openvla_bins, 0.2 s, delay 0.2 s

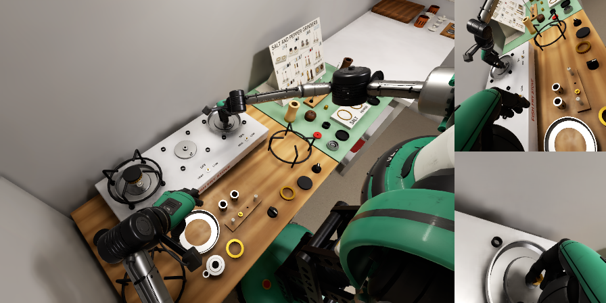R -17 -124 936, -2 58 81, -33 -77 55, 16, tips 15 24 124, 16 66 124, 6 43 74, -10 40 66, -21 39 59. L -98 173 547, -2 59 81, -42 73 -54, 96, tips 15 12 123, 21 -106 124, 4 -106 125, -13 -107 122, -28 -104 102. Base. Camera 790, 2 -59 -81

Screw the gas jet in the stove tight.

133 124 132 128 125 124 49 128 128 128 128 129 128 128 128 128 128 128 128 128 128 128 128 128 128 128 128 128 255 128 128 128 128 128 128 128 128 128 128 128 128 128 128 128 128 128 128
